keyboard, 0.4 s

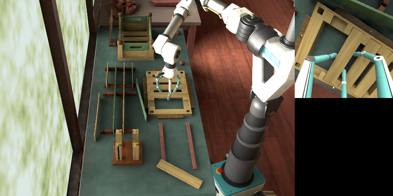R 146 1308 1346, 0 100 -1, -4 1 100, 66, tips 0 -33 200, 36 22 199, -37 22 199. Base. Camera 1328, 2 71 71, 100 -2 0

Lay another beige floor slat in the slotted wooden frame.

> z8 thumb 0 -6 0 index 3 3 0 middle -3 2 0
